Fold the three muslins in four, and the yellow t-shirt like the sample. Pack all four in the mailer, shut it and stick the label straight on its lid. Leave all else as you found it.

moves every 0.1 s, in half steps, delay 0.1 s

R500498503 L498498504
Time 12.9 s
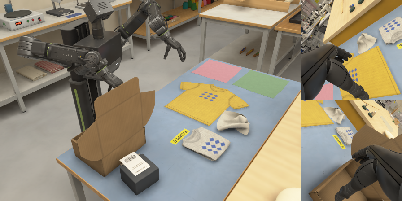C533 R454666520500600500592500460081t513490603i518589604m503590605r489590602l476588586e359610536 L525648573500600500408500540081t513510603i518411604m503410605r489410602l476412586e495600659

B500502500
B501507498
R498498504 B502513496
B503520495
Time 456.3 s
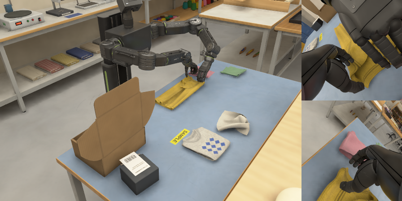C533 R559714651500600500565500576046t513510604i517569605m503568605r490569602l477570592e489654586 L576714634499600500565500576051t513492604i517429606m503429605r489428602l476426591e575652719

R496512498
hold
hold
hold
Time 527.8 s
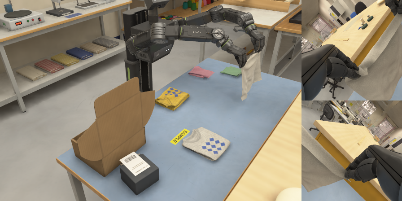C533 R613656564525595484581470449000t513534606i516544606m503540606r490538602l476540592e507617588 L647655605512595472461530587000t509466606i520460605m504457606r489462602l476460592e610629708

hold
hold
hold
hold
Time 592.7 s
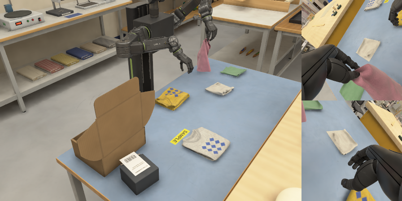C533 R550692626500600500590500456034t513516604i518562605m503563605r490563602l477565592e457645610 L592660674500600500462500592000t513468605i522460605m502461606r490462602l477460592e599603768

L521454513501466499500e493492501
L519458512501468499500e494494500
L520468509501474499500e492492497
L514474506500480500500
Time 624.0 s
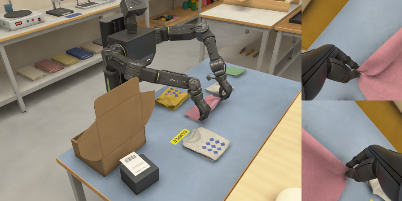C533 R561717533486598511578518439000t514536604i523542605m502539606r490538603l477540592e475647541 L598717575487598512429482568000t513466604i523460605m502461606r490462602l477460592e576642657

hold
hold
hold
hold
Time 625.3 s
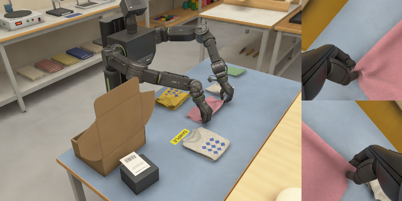C533 R562718532487599511578517439000t513535603i519546606m503547606r489546603l475550593e477648541 L599718574488599511429484568001t512468603i519454605m503454605r489454602l475451593e576643656

R507498496t500490500i498509499r501508500l501506499 L503498497497500497500t500509500i499491499m500492499r501493499l502494499
R506500497497500497500t500497500i499503500l501503499 L500498497497500497500t500503500i499497499m500497500
R506500497497500497500 L501500499497500497500
R506500497497500497500 L501498499497500497500
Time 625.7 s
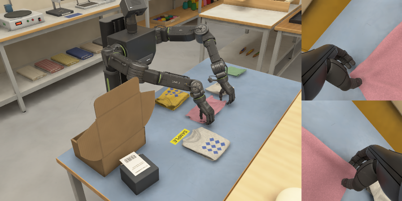C533 R564718531489599509578514439032t513517604i517562605m504562605r490561603l477563592e477649542 L600718573490599510428486569032t513483604i518438605m503438605r490438602l477436592e575644655

R506500495497500497500 L503498497497500497500
R506500495497500497500 L503498497497500497500
R507498496497500497500 L503500497497500497500
R504498499
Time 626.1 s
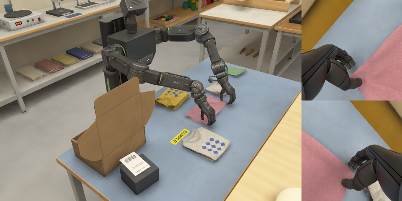C533 R566718529491599507578511439032t512517605i517562606m504562605r490562603l477564592e478649542 L601718572492599508428489569032t513483604i517438605m504438605r490438602l477436592e575644655

R500498500499500499500 L499498501499500499500
R499500501
hold
hold
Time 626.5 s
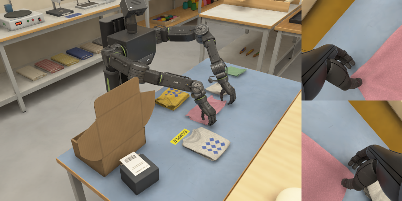C533 R566718529492599506578510439032t512517605i517562606m504562605r490562603l477564592e479650542 L601718572493599507428490569032t513483604i517438605m504438605r490438602l477436592e575644655

hold
hold
hold
L496498501
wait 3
R497484503497498497500 L500488503497504497500
R498470504497494494500e492482497 L501474501496508496500
R498454507496490493500e487474495 L501460501493510496500e501478513
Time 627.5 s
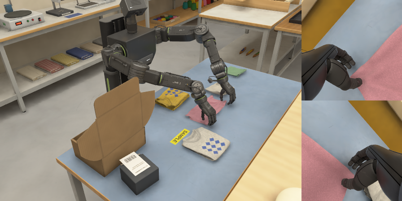C533 R566718529492599506578510439032t512517605i517562606m504562605r490562603l477564592e478649542 L601718572493599507428490569032t513483604i517438605m504438605r490438602l477436592e576643656

R497448506496486493500e483472494 L499452501493514496500
R494452508497476494500 L496456501493524496500
R490464512499468496500 L494464503496532496500
R481470518499462496500 L493470504496538498500
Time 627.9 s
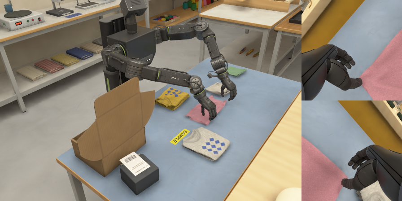C533 R566709530496600503584505446032t512517605i517562606m504562605r490562603l477564592e475644541 L601710572497600504435495576032t513483604i517438605m504438605r490438602l477436592e576639659

R474470525499460496500 L490470507497540500500
R465468533500460497500 L486468508497540500500
R461466537500460497500 L484466509497540500500
R455466542500460497500 L481464509497540500500
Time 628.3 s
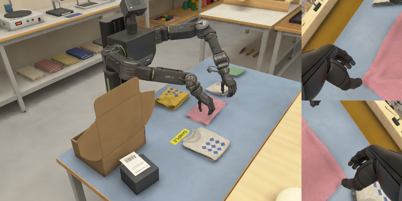C533 R563704534498600501595502468032t512517605i517562606m504562605r490562603l477564592e467643537 L600704573498600502455497589032t513483604i517438605m504438605r490438602l477436592e578639665

R452466545500460497500e452488484 L481464509497540500500
R452466545499462499500 L481464509497536500500
R452468542499466499500 L483466508497534500500
R459472535500472500500 L486472508499528499500
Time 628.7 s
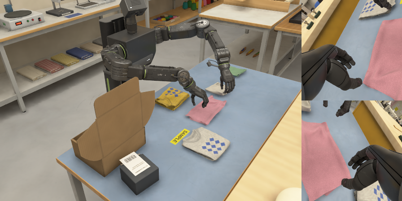C533 R555698541500600500600500492032t512517605i517562606m504562605r490562603l477564592e458640534 L597698574499600501478499598032t513483604i517438605m504438605r490438602l477436592e579641669

R468478530503478500500 L488478508499522499500
R481486518 L491486505
hold
hold
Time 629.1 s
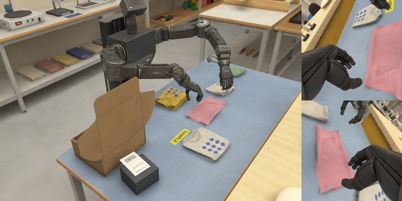C533 R549694547501600500600500506032t512517605i517562606m504562605r490562603l477564592e452640533 L595694575500600500493500600032t513483604i517438605m504438605r490438602l477436592e580641671

R499500501500500500500
hold
hold
R497504503500494500500t500498500i500501500m500502500r500502500l500502500 L500500508500504500500t500501500i500499500m500499500r500498500l500499500
R496510504500486500500 L501500516500508500500
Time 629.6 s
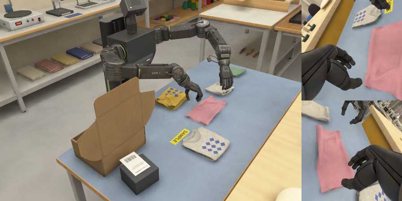C533 R549694547500600500600500507032t512517605i517562606m504562605r490562603l477564592e452640533 L595694575500600500493500600032t513483604i517438605m504438605r490438602l477436592e580641671

R494518505500478500500t500499500m500501500l500501500 L501502524500512500500l500499500
R493524507500472500500 L499504531500514500500t500501500m500499500e503504524
R493528507500466500500 L500506535500516500500
R491530508500464500500 L500506538500518500500
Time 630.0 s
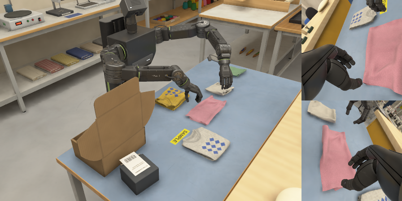C533 R548697547500600500598500519035t512516605i517563606m504563605r490564603l477565592e452643532 L595694579500600500500500600034t513484604i517437605m504437606r490436602l477435592e581642674

R493532507500462500500 L499508537500520500500
R493532507500460500500 L497508535499520501500
R494532505500460500500e513530502 L495508532499520501500
R494530505500462500500 L489510529501522501500
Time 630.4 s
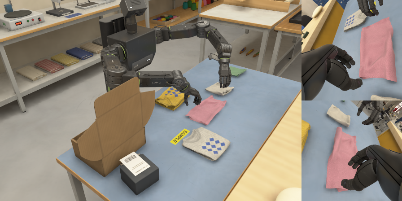C533 R547702548500600500592500538035t512516605i517563606m504563605r490564603l477565592e453649532 L595696584501600500510500600035t513484604i517437605m504437606r490436602l477435592e582645680

R494536505500464500500 L482514528501524501500
R493544504500466500500 L474518527501528501500
R494550503500470500500 L471524527500530500500
R496548504500474500500 L468526527500530500500
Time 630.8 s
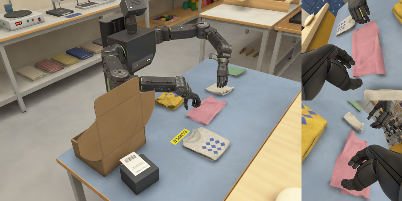C533 R546709549500600500579500561035t512516605i517563606m504563605r490564603l477565592e456655532 L592699590500600500526500597035t513484604i517437605m504437606r490436602l477435592e582648684

R497540503500480500500 L472524523500526500500
R497530503499484499500 L477520519500520500500
R497518503499490499500 L485512511500512500500
hold
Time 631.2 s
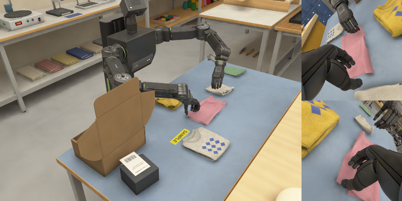C533 R546717550500600500570500571035t512516605i517563606m504563605r490564603l477565592e458661533 L588703594500600500540500591035t513484604i517437605m504437606r490436602l477435592e582651686

L497500503
hold
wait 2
R499500501
R499504501
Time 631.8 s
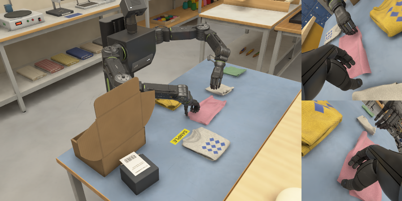C533 R545718550500600500568500573035t512516605i517563606m504563605r490564603l477565592e459661533 L587704595500600500544500590035t513484604i517437605m504437606r490436602l477435592e582652687

R499506501
R497506500
R497506500
R497506500
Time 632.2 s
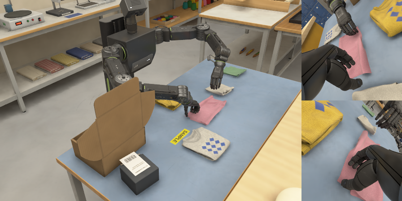C533 R545720550500600500568500573035t512516605i517563606m504563605r490564603l477565592e459662533 L587704595500600500544500590035t513484604i517437605m504437606r490436602l477435592e582652687

R499508501
R499510501
hold
R499508499i500501500
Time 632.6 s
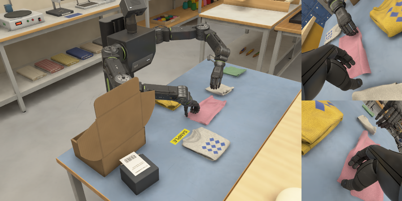C533 R546720550501600500568500573035t512515604i517562605m504563605r490564603l477565592e459662533 L587704595500600499544500590035t513484604i517437605m504437606r490436602l477435592e582652687

Rm500501501
hold
R497508500
Ri500501500m499501501
hold
Rt500502500i500499500m499499501r500498500l500498500
Rt500505500i500496500m500496500r500494500l500494500
Rm500496500
Rt500505500i500495500m500496500r500494500l500495500
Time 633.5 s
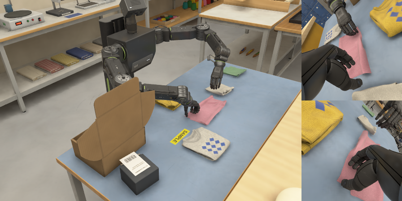C533 R546720550501600500568500573033t512516604i517562605m503562605r490561603l477563592e459662533 L587704595500600500544500590035t513484604i517437605m504437606r490436602l477435592e582652686

Rt500505500i500496500m500496500r500494500l500495500
Rt500505500i500496500m500496500r500494500l500495500
Rt500506500i500495500m500496500r500494499l500495500
R499506501t500506500i500495500m500496500r500494499l500495500
